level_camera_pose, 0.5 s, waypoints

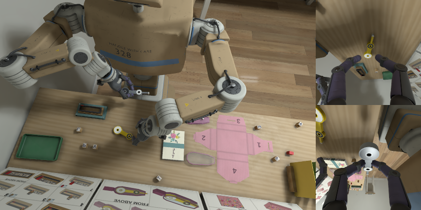R -93 763 378, 47 88 -2, 4 0 100, 12, tips 0 -15 145, 0 14 146. L -66 790 193, -40 91 12, -28 0 -96, 34, tips 0 25 146, 0 -25 146. Base. Camera 1693, 4 92 38, 100 -4 0
R477691345547588498504500600012t500500500i500500500 L483697298460591512472500404034t500500500i500500500 B500500500

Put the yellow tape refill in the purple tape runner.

R477691345547588498504500600000t500513494i500480490 L469709302463591519454500411023t500498500i500503500
